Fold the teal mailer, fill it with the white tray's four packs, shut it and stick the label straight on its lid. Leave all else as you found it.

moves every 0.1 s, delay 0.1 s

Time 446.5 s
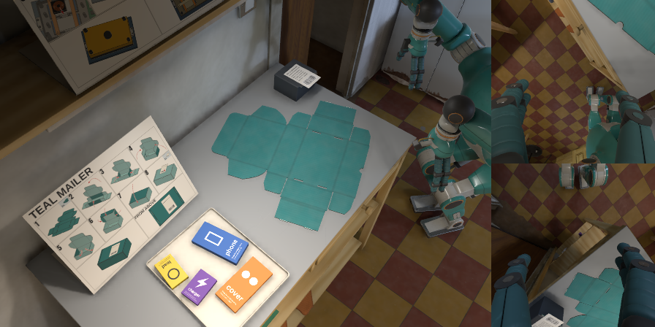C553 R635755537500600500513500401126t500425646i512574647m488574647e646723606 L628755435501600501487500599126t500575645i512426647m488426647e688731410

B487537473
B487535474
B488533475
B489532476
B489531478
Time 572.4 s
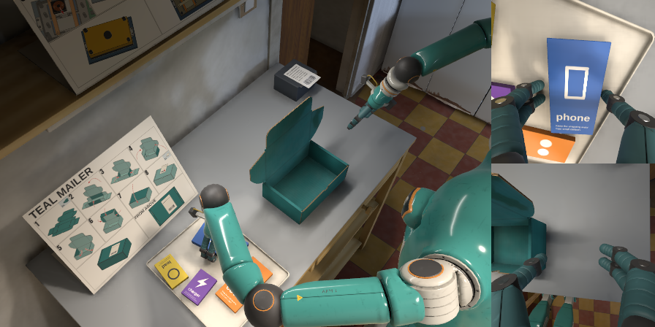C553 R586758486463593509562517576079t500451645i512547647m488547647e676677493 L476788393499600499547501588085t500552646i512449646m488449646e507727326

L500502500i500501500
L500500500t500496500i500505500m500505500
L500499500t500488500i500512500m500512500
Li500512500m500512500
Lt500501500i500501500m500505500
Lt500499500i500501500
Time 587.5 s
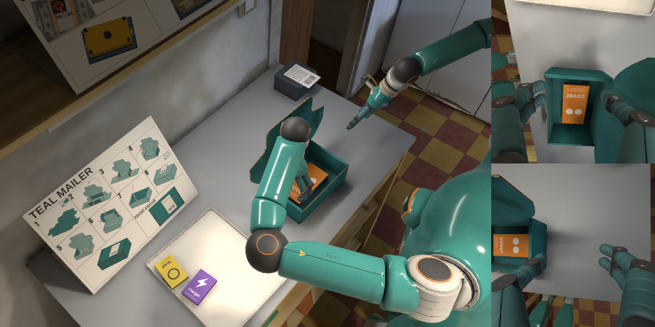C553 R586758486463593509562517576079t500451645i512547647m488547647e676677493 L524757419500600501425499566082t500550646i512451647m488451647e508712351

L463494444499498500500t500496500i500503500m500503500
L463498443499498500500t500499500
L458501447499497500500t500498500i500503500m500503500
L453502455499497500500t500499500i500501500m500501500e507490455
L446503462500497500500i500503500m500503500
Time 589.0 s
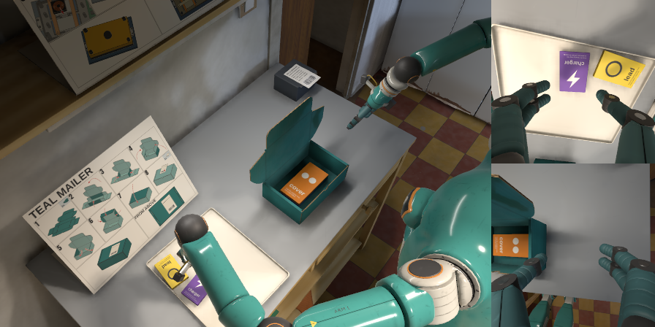C553 R586758486463593509562517576079t500451645i512547647m488547647e676677493 L467774364500600500419500558070t500544646i512458647m488457647e510712304

hold
L501513502
L502525502t500499500i500501500m500501500
L501527501i500501500
L500521501i500501500
L500517501i500499500
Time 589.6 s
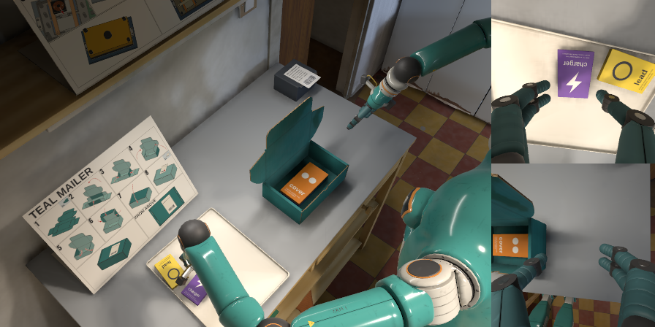C553 R586759486463593509562517576079t500451645i512547647m488547647e676677493 L467782365500600500418500558069t500544646i512458647m488458647e510716305

L500514500i500499500
L500509500
hold
hold
L501501500
L500499500t500496500i500504500m500504500
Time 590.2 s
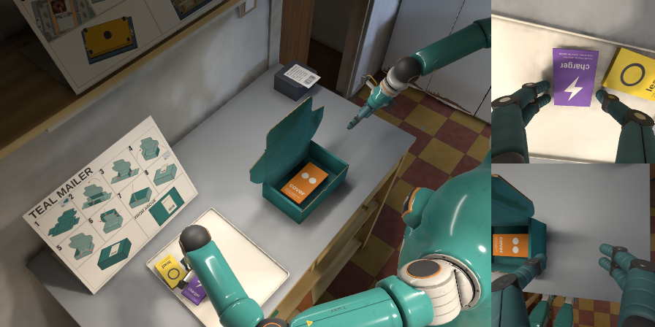C553 R586758486463593509562517576079t500451645i512547647m488547647e676677493 L467788365500600500419500558069t500544646i512458646m488458646e509718305

Lt500488500i500512500m500512500
L500499500i500512500m500512500
Lt500498500i500501500m500502500
Lt500494498i500503499m500504499
Lt500487497i500507498m500508498
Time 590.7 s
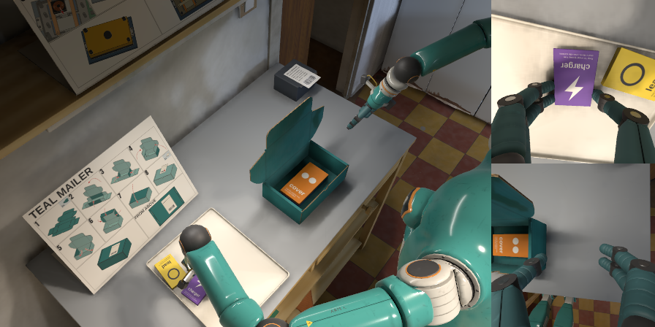C553 R586758486463593509562517576079t500451645i512547647m488547647e676677493 L467787365500600500418500558055t500537646i512465647m488465647e509718305

L500498500t500484496i500512498m500512498
L500491500
L500483500t500484497i500513498m500513498
L500480500
L500482500
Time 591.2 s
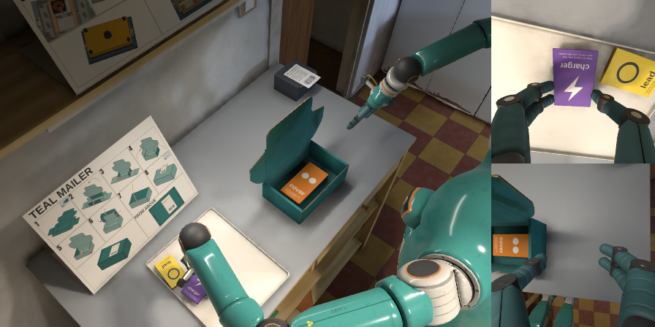C553 R586758486463593509562517576079t500451645i512547647m488547647e676677493 L467784365500600500418500558053t500535645i512465646m488465646e510716305

L500489500m500513498
hold
hold
hold
L506480506
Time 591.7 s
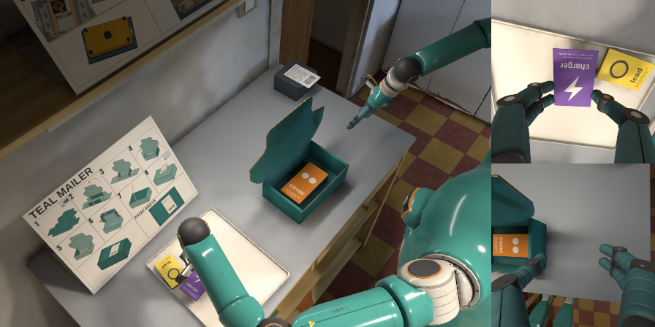C553 R586758486463593509562517576079t500451645i512547647m488547647e676677493 L467779365500600500418500558053t500535645i512465646m488465646e510714304

L515460513500501500500
L526451521
L536456528500502500500
L546466531500503499500e497487512
L553479531500503499500
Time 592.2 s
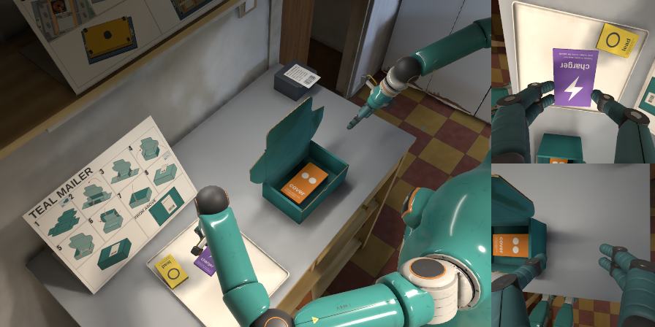C553 R586758486463593509562517576079t500451645i512547647m488547647e676677493 L480758376499600500420499560053t500535645i512465646m488465646e509708306

L557489533500503499500
L557495536500503499500
L550499544500503499500
L542500552500503499500
L538502557500503499500
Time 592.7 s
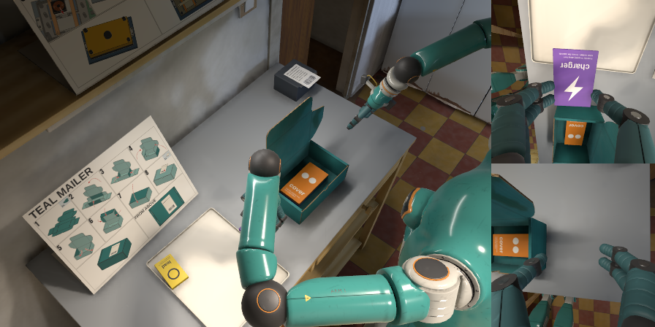C553 R586758486463593509562517576079t500451645i512547647m488547647e676677493 L509754397500600500424500565053t500535645i512465646m488465646e506708320

L536504556500502500500
L538509555500502500500
L539513553
L540515553
L540516552
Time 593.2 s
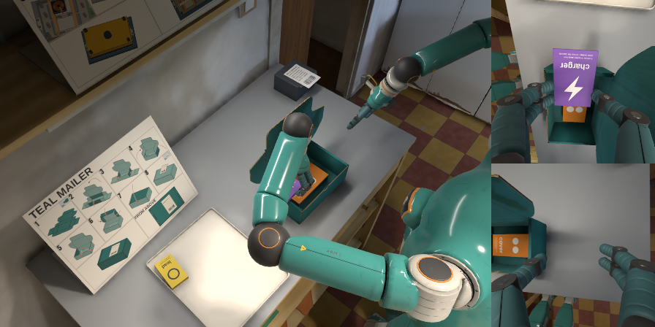C553 R586758486463593509562517576079t500451645i512547647m488547647e676677493 L530758428500600499426501567053t500535645i512465646m488465646e509712354

L537520548501501500500
L532526541
L518534523
L505539507
L499534500
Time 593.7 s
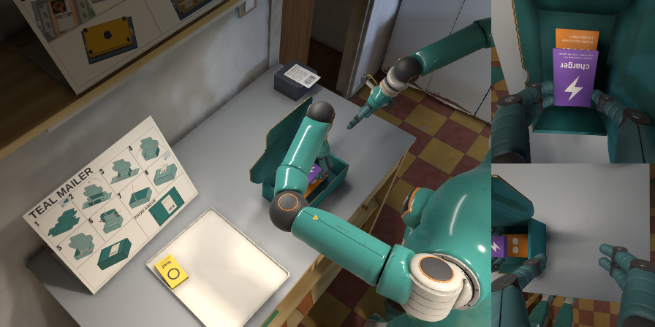C553 R586758486463593509562517576079t500451645i512547647m488547647e676677493 L545773448500600499426501568053t500535645i512465646m488465646e521719378

L499523499
L500511500
L500504500t500488498i500509499m500510499
Lt500496500i500503500m500503500
Lt500501500i500499500m500499500
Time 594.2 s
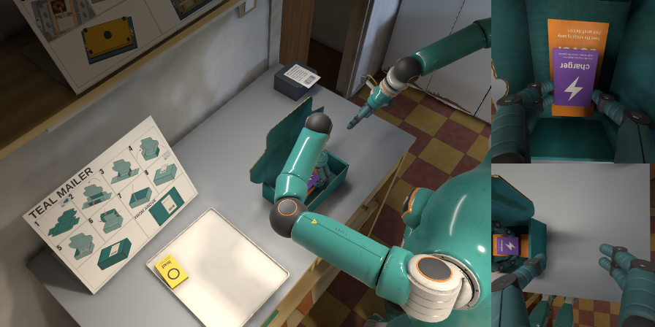C553 R586758486463593509562517576079t500451645i512547647m488547647e676677493 L545782448500600500426500568053t500536645i512465646m488465647e522724377

Lt500502500i500498500m500498500
Lt500503500i500497500m500497500
Lt500504500i500496500m500496500
Lt500505500i500495500m500495500
Lt500503500i500497500
Lm500498500
hold
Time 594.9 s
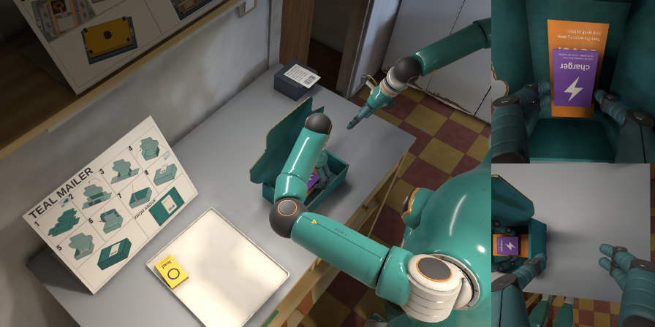C553 R586758486463593509562517576079t500451645i512547647m488547647e676677493 L545782448500600500426500568065t500542646i512460646m488459647e522725377

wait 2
L500483500
L500466500
L500459500
L498462496t500502500i500498500m500498500
L484471479
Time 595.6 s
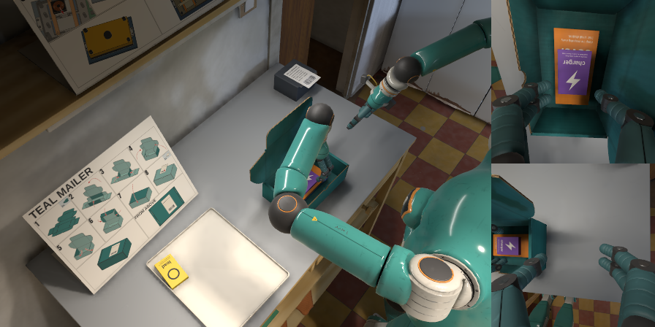C553 R586758486463593509562517576079t500451645i512547647m488547647e676677493 L545770448500600500426500568065t500542646i512460646m488459647e521718378

L469482460500501500500t500503500i500496500m500497500
L462487451
L462487450500501500500t500504500i500496500m500496500
L464488450499502500500
L464489450t500504500i500496500m500496500
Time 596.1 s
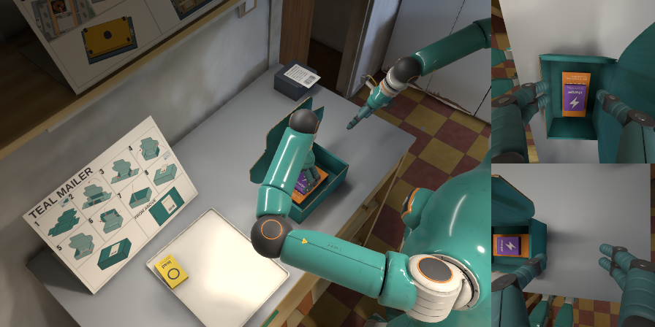C553 R586758486463593509562517576079t500451645i512547647m488547647e676677493 L530759427500600501427499569072t500545646i512456646m488456647e510713356

L465492448499501500500
L466495447499501500500t500504500i500496500m500496500
L463498450499502500500
L458500455500502500500t500503500i500497500m500497500
L450501466500502500500t500503500i500497500m500497500
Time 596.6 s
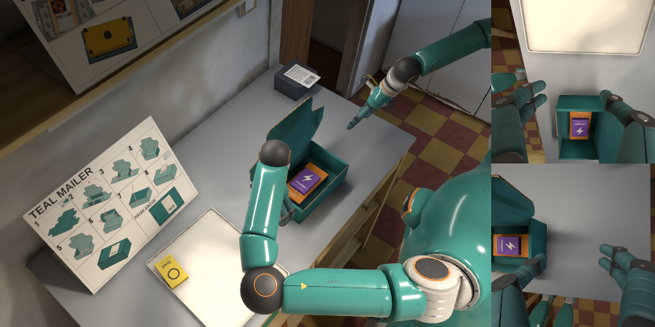C553 R586758486463593509562517576079t500451645i512547647m488547647e676677493 L510755399500600500429500571082t500550646i512451646m488451647e506709326

L443502476499502500500t500503500i500497500m500497500
L439502483499502500500t500503500i500497500m500497500
L438503486499502500500t500503500i500497500m500497500
L438504486500502501500t500503500i500497500m500497500
L440507486500502501500i500497500m500497500
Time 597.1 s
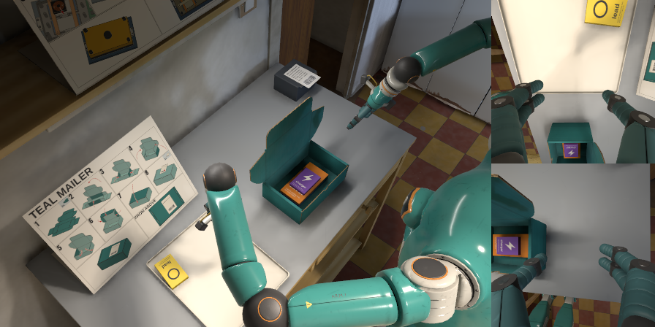C553 R586758486463593509562517576079t500451645i512547647m488547647e676677493 L479756385501600500432501573090t500554646i512447647m488447647e507709317

L442516484500502501500t500503500i500496500m500496500
L447527483500502502500t500503500
L454537481499502502500t500504500i500496500m500496500
L462540482
L478526490
